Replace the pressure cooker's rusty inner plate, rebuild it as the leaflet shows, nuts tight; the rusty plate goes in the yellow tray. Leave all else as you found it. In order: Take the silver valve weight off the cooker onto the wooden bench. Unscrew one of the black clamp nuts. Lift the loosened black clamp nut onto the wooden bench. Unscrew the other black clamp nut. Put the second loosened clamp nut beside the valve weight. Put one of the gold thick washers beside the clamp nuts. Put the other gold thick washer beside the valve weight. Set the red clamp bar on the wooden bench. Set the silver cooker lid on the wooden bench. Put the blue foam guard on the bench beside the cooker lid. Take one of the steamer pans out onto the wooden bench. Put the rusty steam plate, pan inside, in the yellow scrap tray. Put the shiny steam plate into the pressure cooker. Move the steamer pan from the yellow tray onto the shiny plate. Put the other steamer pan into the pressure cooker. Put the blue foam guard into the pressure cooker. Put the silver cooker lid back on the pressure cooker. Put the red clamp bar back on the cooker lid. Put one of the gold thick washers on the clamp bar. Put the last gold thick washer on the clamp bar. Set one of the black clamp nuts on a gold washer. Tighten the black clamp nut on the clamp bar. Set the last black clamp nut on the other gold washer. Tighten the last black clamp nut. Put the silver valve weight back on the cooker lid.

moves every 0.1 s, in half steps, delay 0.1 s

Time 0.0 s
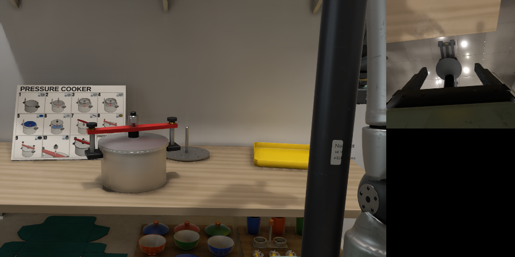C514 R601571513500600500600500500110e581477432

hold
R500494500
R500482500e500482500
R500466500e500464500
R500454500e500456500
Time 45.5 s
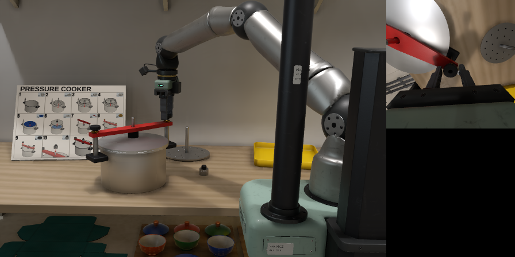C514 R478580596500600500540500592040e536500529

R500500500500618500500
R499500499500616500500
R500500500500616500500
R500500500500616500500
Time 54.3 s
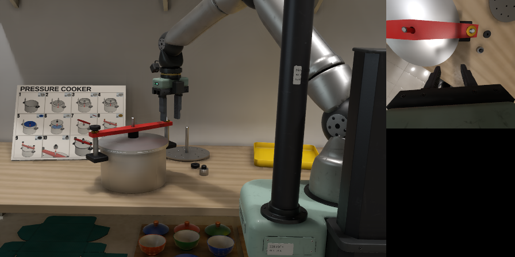C514 R480575571500600500576500565046e538481510

R413480449499584501500
R408486458500584500500
R407490465500584500500
R403498472500584500500
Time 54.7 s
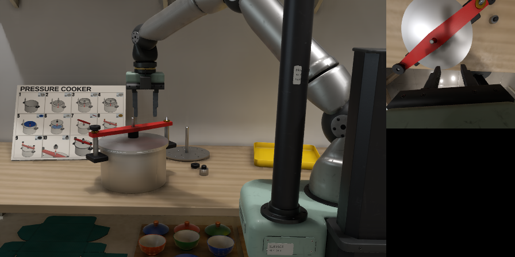C514 R462571560500600500600500506046e526485503

R400502481500586500500
R399508488499588501500
R404512492500588503500
R423520497501582501500
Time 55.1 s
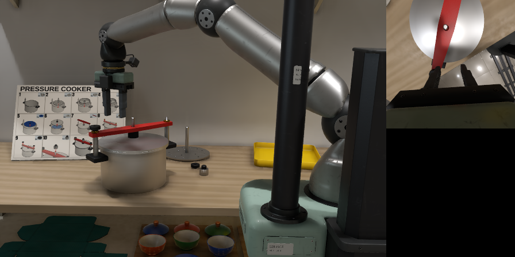C514 R440571555500600500583499444046e511501501

R446526499500570500500
R473518502500542500500
hold
hold
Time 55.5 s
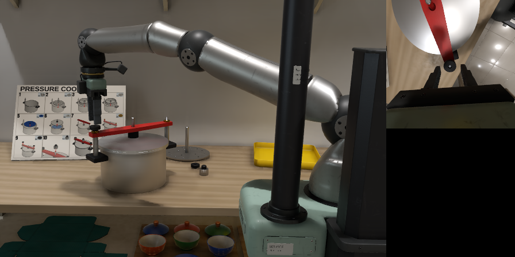C514 R427575554501600500546500411046e503519505

hold
R501512501
R501522501
R499526501
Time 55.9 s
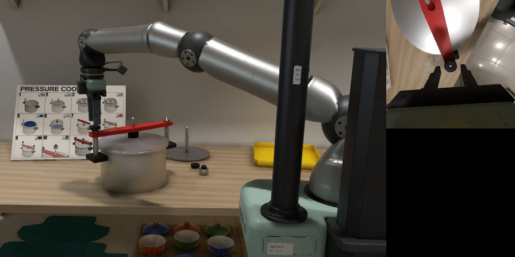C514 R427576554500600500546500411046e503519505

R500524500
R500514500
R500504500
hold
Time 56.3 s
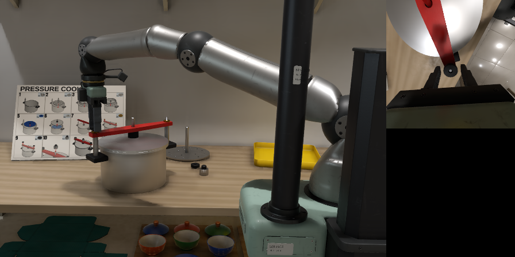C514 R427580554500600500546500411046e503519504

hold
R500500500500500500476
hold
hold
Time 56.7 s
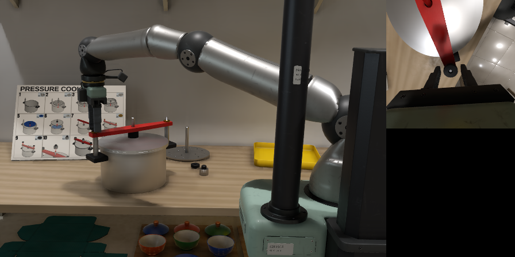C514 R427581554500600500546500411043e503519504

hold
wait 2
R500500500500454500500
R500500500500408500500
R500500500500394500500
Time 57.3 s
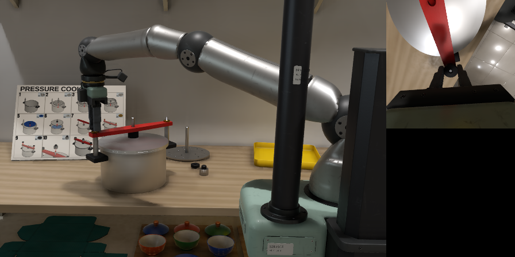C514 R427581554500600500558500418030e503519505

R500500500500392500500
R500500500500390500500
R500500500500390500500
R500500500500390500500
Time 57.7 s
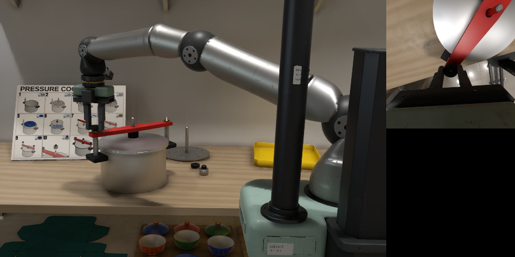C514 R427581554500600500599500487030e504519506

R500500500500390500500
R500500500500392500500
R500500500500392500500
R500500500500390500500
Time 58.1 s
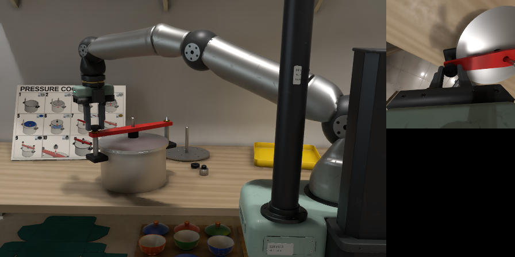C514 R427581554500600500576500565030e505518508

R500500500500390500500
R500500500500392500500
R501500501500392500500
R501500501500390500500
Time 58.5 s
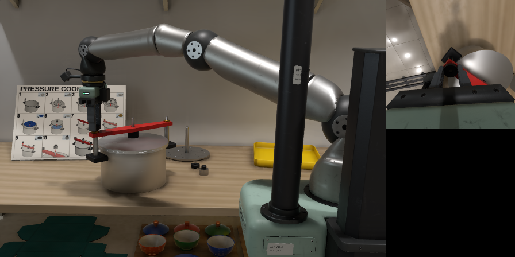C514 R427581554500600500503500600030e506518510

R501500501500390500500
R501500501500392500500
R501500501500392500500
R501500501500390500500
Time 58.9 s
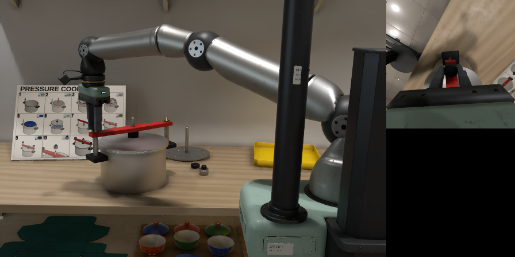C514 R427581554500600500428500569030e507519512

R501500501500390500500
R501500501500392500500
R501500501500392500500
R501500501500390500500
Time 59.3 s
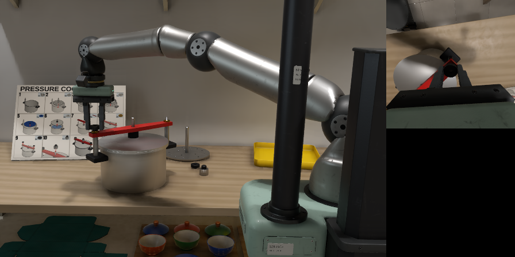C514 R427581554500600500400500493030e508519513

R500500500500398500500
R500500500500436500500
hold
hold
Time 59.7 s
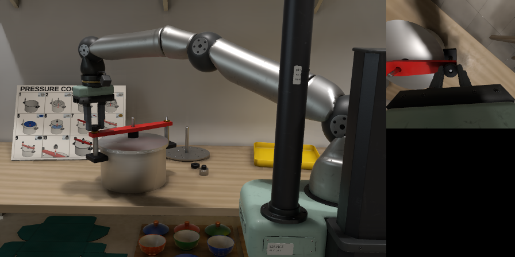C514 R427581554500600500427500431030e509520515

hold
R499500501500500500510
hold
hold
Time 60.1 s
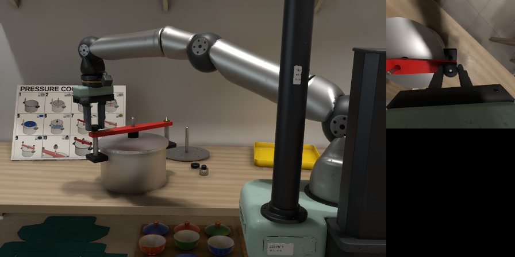C514 R427580554500600500428500430040e508520515

hold
R501500499500526500500
R500500500500574500500
R500500500500606500500
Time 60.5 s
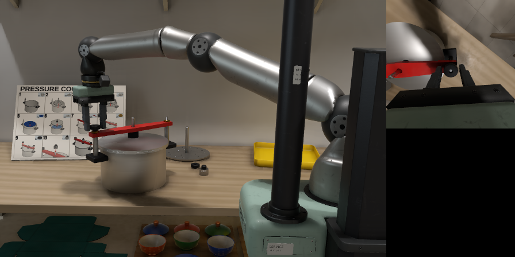C514 R427581554500600500418500443040e508520515

R500500500500616500500
R500500500500618500500
R500500500500618500500e495494485
R500500500500616500500
